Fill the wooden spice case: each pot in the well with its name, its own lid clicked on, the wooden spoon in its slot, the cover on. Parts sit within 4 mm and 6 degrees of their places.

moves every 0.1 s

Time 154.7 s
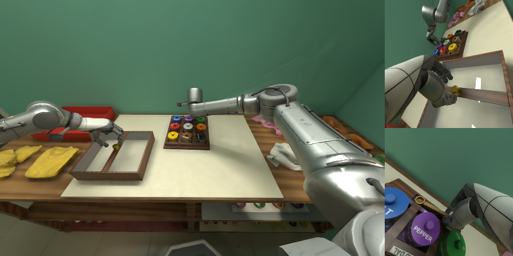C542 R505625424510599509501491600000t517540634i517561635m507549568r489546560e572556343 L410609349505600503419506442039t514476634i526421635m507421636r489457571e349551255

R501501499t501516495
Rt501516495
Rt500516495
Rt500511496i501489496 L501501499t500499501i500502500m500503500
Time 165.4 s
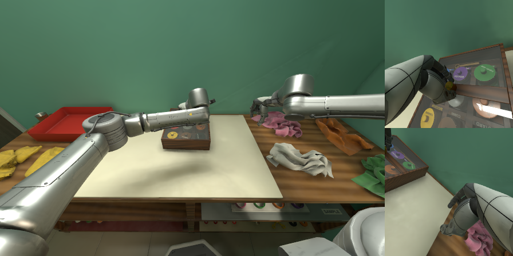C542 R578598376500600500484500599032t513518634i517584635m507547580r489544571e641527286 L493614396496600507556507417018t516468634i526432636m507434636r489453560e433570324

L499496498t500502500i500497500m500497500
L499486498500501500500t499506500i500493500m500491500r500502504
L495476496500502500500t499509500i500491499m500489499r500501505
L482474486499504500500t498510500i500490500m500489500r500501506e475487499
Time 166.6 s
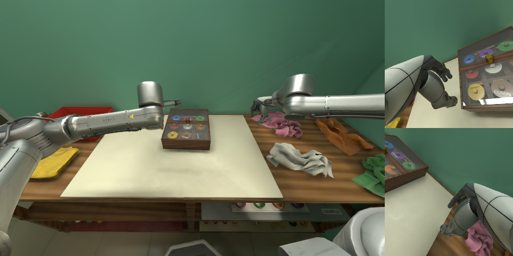C542 R578597376500600500484500599032t513518634i517584635m507547580r489544571e642527286 L461598370499600503530503405049t513482634i525416635m507416635r489457571e387564308

L457493466497510500500e454492464
L461495469497508500500e459492464
L466497474498507500500
L475500481
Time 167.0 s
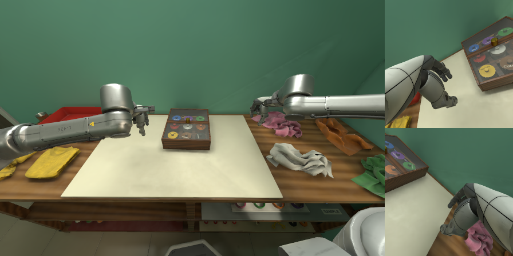C542 R579597377500600500484500599032t513518634i517584635m507547580r489544571e642527286 L447596359500600501519501402049t513482634i525416635m507416635r489457571e370561293

L484503487499502500500
L492503493499501500500
hold
hold
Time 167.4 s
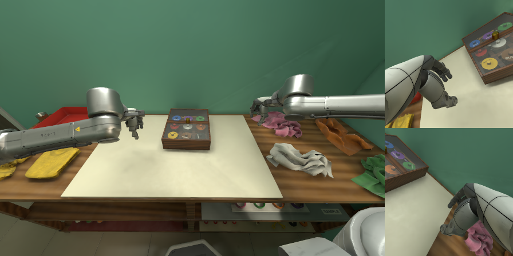C542 R579598377500600500484500599032t513518634i517584635m507547580r489544571e642527287 L441597355500600500516500401049t513482634i525416635m507416635r489457571e366561288

hold
L500499499
hold
hold
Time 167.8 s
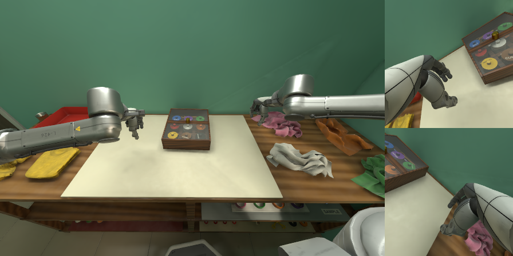C542 R579598377500600500484500599032t513518634i517584635m507547580r489544571e642527287 L441597355500600500516500401049t513482634i525416635m507416635r489457571e366561289

hold
hold
hold
hold
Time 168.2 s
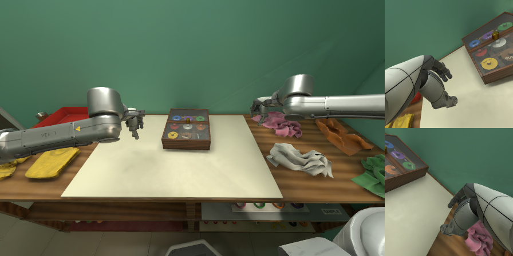C542 R579598377500600500484500599032t513518634i517584635m507547580r489544571e642527287 L441597355500600500516500401049t513482634i525416635m507416635r489457571e366561289

done
